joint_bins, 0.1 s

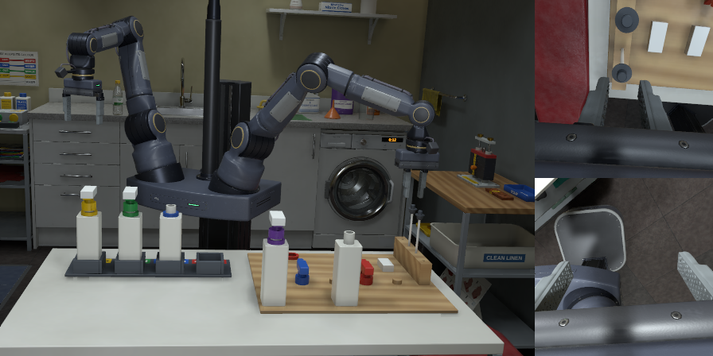R joints -2 -10 6 111 -19 83 11, 306 -258 357, 0 0 -100, 0 -100 0, 110. L joints 55 30 -48 66 24 73 -68, 116 726 223, 0 -1 -100, 50 -86 1, 30. Torso joints 578. Base. Camera 1867 1034 635, -90 -38 -22, -40 91 5

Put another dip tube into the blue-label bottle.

128 128 128 128 128 128 128 255 128 128 128 128 128 128 128 69 128 128 128 128
